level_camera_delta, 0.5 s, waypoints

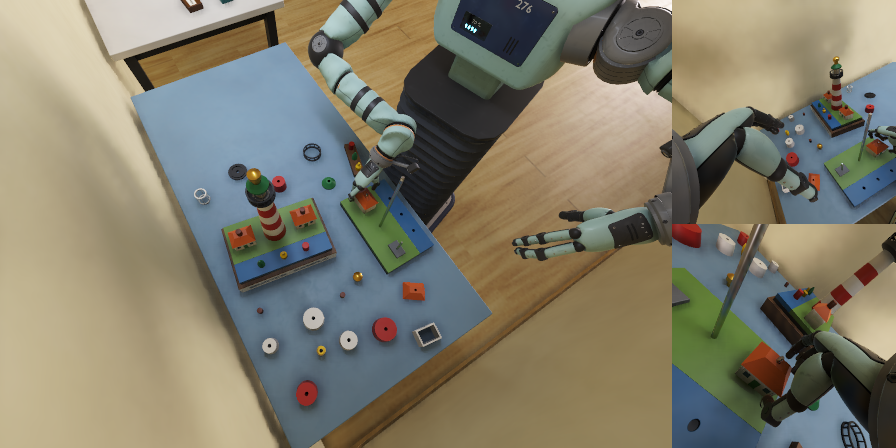R 114 761 417, 4 100 -8, -84 -1 -53, 41, tips 12 3 98, 12 76 99, 5 36 61. L 334 409 170, -23 90 37, 86 0 52, 81, tips 13 10 103, 18 -89 104, 3 -90 105. Base. Camera 819, 4 92 39, 100 -5 0

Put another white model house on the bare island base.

R428332568487474489501t500500500i500500500m500500500 L500500500 B500500500
